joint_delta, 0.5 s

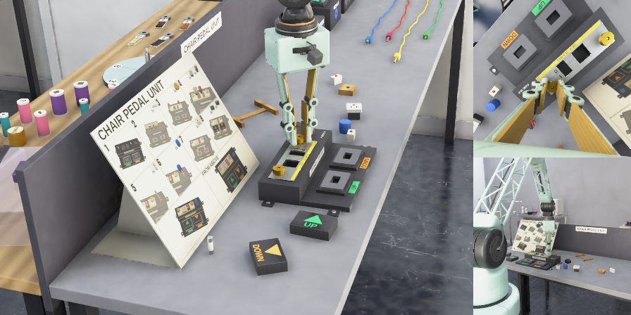R joints -13 38 109 0 33 64, 739 170 76, 0 0 -100, 77 64 0, 22. Torso joints 97. Camera 274 1689 864, 33 -82 -47, -94 -35 -6

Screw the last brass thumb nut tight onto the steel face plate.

R500500501501498947478
